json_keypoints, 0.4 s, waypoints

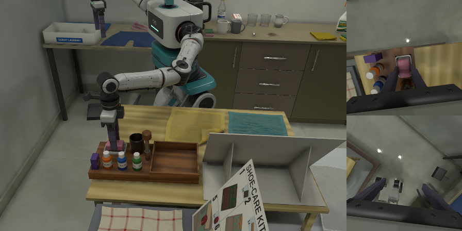R 390 -204 257, 0 0 -100, 0 -100 0, 128. L 533 534 69, -1 0 -100, -45 -89 0, 40. Base. Camera 718 1435 809, -36 -75 -56, -91 42 2
{"right": {"points": [390.3, -204.0, 377.2, 390.2, -129.8, 257.3, 390.1, -277.8, 257.0]}, "left": {"points": [534.1, 534.0, 189.5, 520.0, 507.7, 69.5, 547.0, 560.8, 69.5]}, "base": [0.0, 0.0, 0.000]}

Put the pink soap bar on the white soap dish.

{"right": {"points": [389.5, -204.9, 377.1, 389.5, -130.7, 257.2, 389.4, -278.7, 257.0]}, "left": {"points": [533.6, 534.3, 179.5, 521.0, 509.9, 59.5, 546.0, 558.7, 59.5]}, "base": [-0.5, 0.0, 0.000]}
